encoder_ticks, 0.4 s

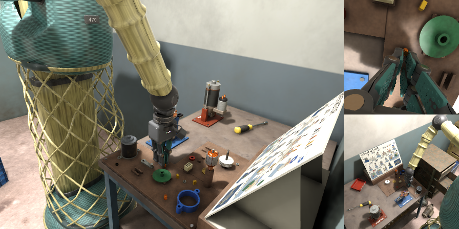R joints 105 8 32 109 87 33 102, 595 -15 26, 0 -1 -100, -13 -99 0, 8. Torso joints 820. Base. Camera 1003 -466 490, -57 69 -43, 75 66 6
3243,2137,2410,3291,3043,2423,3207,8,820,0,0,2048

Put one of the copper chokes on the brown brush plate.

3256,2141,2415,3302,3052,2428,3202,5,820,0,0,2048
